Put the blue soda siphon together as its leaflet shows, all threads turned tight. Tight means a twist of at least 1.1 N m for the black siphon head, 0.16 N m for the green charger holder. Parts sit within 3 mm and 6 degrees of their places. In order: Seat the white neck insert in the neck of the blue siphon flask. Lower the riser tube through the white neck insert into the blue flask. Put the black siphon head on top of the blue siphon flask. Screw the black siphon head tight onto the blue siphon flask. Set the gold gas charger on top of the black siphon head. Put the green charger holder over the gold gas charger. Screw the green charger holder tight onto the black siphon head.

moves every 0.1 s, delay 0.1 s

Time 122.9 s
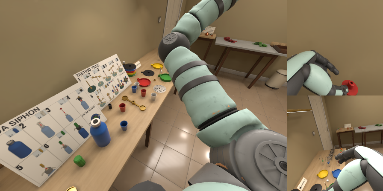C542 R561508406438556556566499575081t513490603i518589604m503590605e524529334 L319609280515555582598500482018t513482604i513440605m506463562e384593184 E468539

L504504508
L505507514
L505509518
L504507514
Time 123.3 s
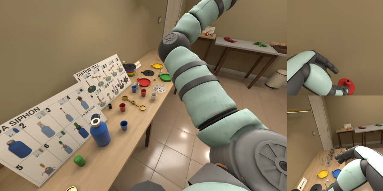C542 R561508406438556556566499575081t513490603i518589604m503590605e524529334 L320611284515555582598500482019t513483604i513438605m505464563e384595187 E468539

L503504507500500501500
L502500502
hold
L501498499
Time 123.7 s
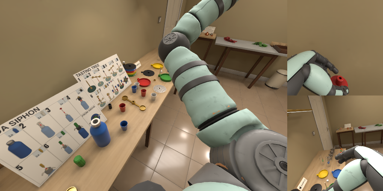C542 R561508406438556556566499575081t513490603i518589604m503590605e524529334 L321614288515555582598500482019t513483604i513438605m505464563e384596191 E468539

hold
Lt500497500i500503500
Lt500495500i500505500
Lt500495500
Lt500495500i500505500
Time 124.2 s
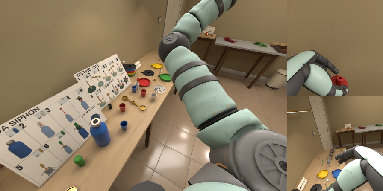C542 R561508406438556556566499575081t513490603i518589604m503590605e524529334 L321614289515555582598500482016t513481604i513440605m505464563e384596191 E468539

Lt500496500i500505500
Lt500496500i500505500
Lt499496500i500505500
Lt499496500i500505500
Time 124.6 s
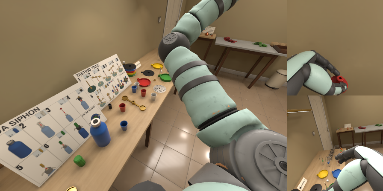C542 R561508406438556556566499575081t513490603i518589604m503590605e524529334 L321614289515555582598500482009t513476604i513445606m505464563e384596191 E468539

Lt499496500i500506500
hold
Lt501495498i501506498m500500499
Lt501489496i502511495m500500497
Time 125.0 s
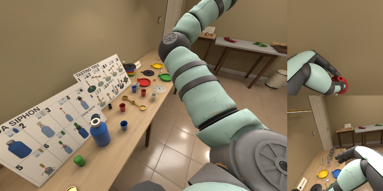C542 R561508406438556556566499575081t513490603i518589604m503590605e524529334 L321614289515555582598500482004t512474605i513450606m505464563e384596191 E468539

Lt502484494i503514493
Li503513495m500500497
Li502514495m500500497
hold
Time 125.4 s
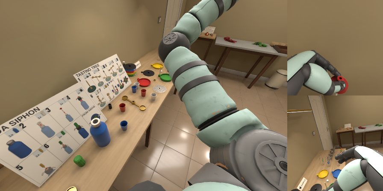C542 R561508406438556556566499575081t513490603i518589604m503590605e524529334 L321614289515555582598500482002t513472604i514451605m505464560e384596191 E468539

Lm500500497
hold
L501495499
L501490499m500500498
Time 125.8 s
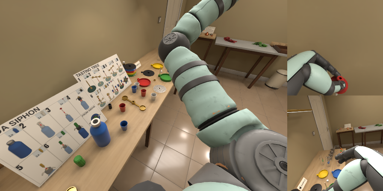C542 R561508406438556556566499575081t513490603i518589604m503590605e524529334 L321614289515555582598500482002t513472604i513451605m505463557e384596191 E468539

L501481500
L503473499501501500500
L513466496500504500500m500500498
L525461493500507500500
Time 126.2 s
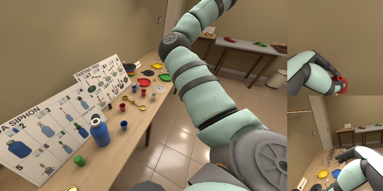C542 R561508406438556556566499575081t513490603i518589604m503590605e524529334 L321606288515555582598501482002t513472604i513451605m505463555e383594190 E468539

L538463489500510500500
L549468487500512500500
L554471487500512499500m500499499
L556473489500512499500
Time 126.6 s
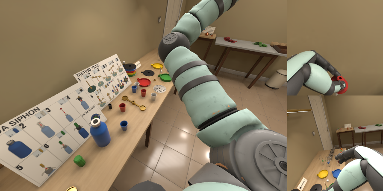C542 R561508406438556556566499575081t513490603i518589604m503590605e524529334 L337591284525555579595501469002t513472604i513451605m506463553e382587179 E468539

L556475493500514500500e503489482
L556476496500515500500
L556477501500516499500
L555478506500517499500
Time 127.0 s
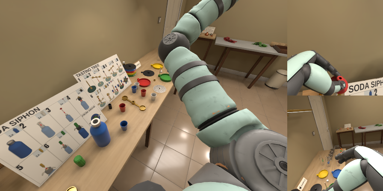C542 R561508406438556556566499575081t513490603i518589604m503590605e524530334 L361581281540556573588501452003t513472604i513451605m506462553e383581170 E468539

L553479513500518499500
L552480519500518499500e487490523
L550481525500518500500e486495534
L549482531500517500500e486498545
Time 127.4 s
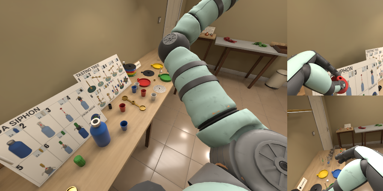C542 R561508406438556556566499575081t513490603i518589604m503590605e524529334 L385572286557556560573500431003t513472604i513451605m506462553e379575174 E468539

L548483535501516500500
L547485537501516500500
L547486538500514499500
L548488538500513499500
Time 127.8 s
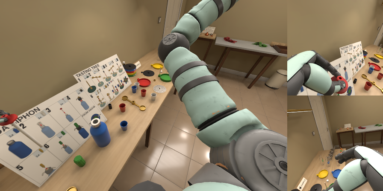C542 R561508406438556556566499575081t513490603i518589604m503590605e524530334 L404567299569556547556500417003t513472604i513451605m506462553e374574195 E468539

L549489538500512500500e507504563
L549490537501511500500
L549493534501511500500
L546496530500510500500
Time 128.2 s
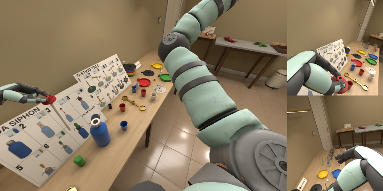C542 R561508406438556556566499575081t513490603i518589604m503590605e524530334 L427562317577556531537499407003t513472604i513451605m506462553e376574222 E468539

L537500523501508500500
L527504516501506500500
L516505508500504500500
L506504502500503500500
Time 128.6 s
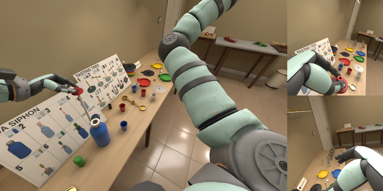C542 R561508406438556556566499575081t513490603i518589604m503590605e523529333 L443563327580556520525499403003t513472604i513451605m506462553e383575238 E468539

L501502499
hold
hold
hold
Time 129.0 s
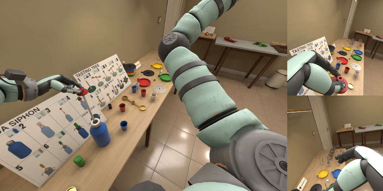C542 R561508406438556556566499575081t513490603i518589604m503590605e524529334 L445565328581556518522499403003t513472604i513451605m506462553e384575239 E468539

hold
L500499499
L500500499501500500500
L500501499
L499504498
L499509498501500500500
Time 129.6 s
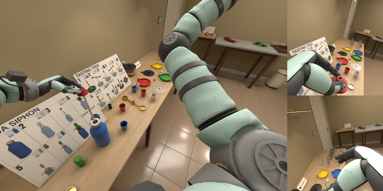C542 R561508406438556556566499575081t513490603i518589604m503590605e523529334 L445565328581556519522500403003t513472604i513451605m506462553e384576239 E468539

L500515499
L500520499e505519496
L500527499
L500532499
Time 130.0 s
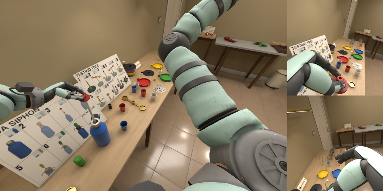C542 R561508406438556556566499575081t513490603i518589604m503590605e524529334 L445574328581556519522501403003t513472604i513451605m506462553e385581237 E468539

L500535498
L500537498
L500537499
L500537499
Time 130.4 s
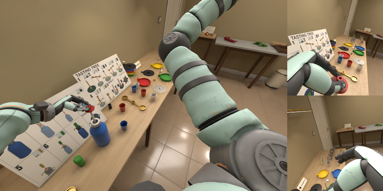C542 R561508406438556556566499575081t513490603i518589604m503590605e524529334 L445590328581556519522501402003t513472604i513451605m506462553e388591233 E468539

L500534498
L500528499
L500522499
L500517499
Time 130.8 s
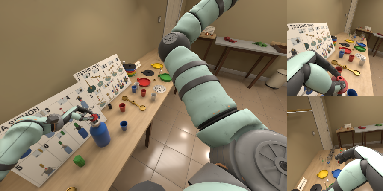C542 R561508406438556556566499575081t513490603i518589604m503590605e524529334 L445604329581556519522501402003t513472604i513451605m506462553e392599229 E468539

L500511499
L500506498
L500503498
hold
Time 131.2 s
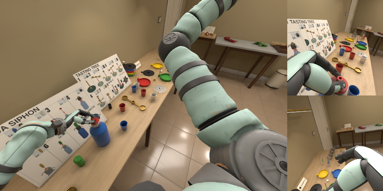C542 R561508406438556556566499575081t513490603i518589604m503590605e524529334 L445610328581556519522501402003t513472604i513451605m506462553e394602228 E468539

hold
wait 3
L499498498
hold
hold
